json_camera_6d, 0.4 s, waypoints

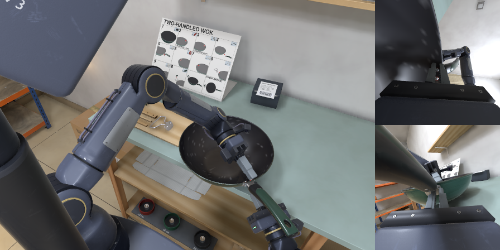R 201 190 804, -35 -81 48, 90 -15 40, 7. L 199 156 813, 49 79 -37, 6 -45 -89, 8. Base. Camera 746, 0 -74 -67
{"right": {"position": [0.201, 0.190, 0.804], "rotation": [0.250, -0.570, -0.782, 0.903, -0.153, 0.401], "gripper": 0.007}, "left": {"position": [0.199, 0.156, 0.813], "rotation": [0.869, -0.416, 0.269, 0.058, -0.454, -0.889], "gripper": 0.008}, "base": [0.000, 0.000, 0.000]}

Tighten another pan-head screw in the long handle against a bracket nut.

{"right": {"position": [0.201, 0.190, 0.804], "rotation": [0.251, -0.569, -0.783, 0.903, -0.154, 0.401], "gripper": 0.005}, "left": {"position": [0.197, 0.155, 0.809], "rotation": [0.607, -0.651, -0.456, -0.651, -0.078, -0.755], "gripper": 0.006}, "base": [0.000, 0.000, 0.000]}
